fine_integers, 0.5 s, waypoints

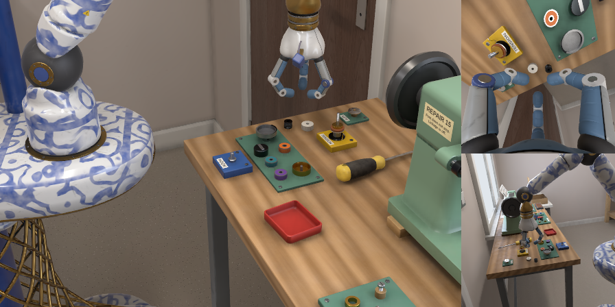R 540 42 87, 1 0 -100, -71 70 0, 32, tips 0 -24 132, 21 12 132, -20 11 133. Base. Camera 306 -1210 738, 6 85 -53, 100 -8 -3
53984,4171,8746,-12069,28952,-25,3169,0,-2407,13235,2082,1198,13231,-2044,1150,13256,0,0,0

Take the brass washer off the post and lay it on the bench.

58845,-253,8976,-20146,24097,-99,3165,0,-2399,13235,2104,1141,13217,-1991,1132,13243,1,6,-1
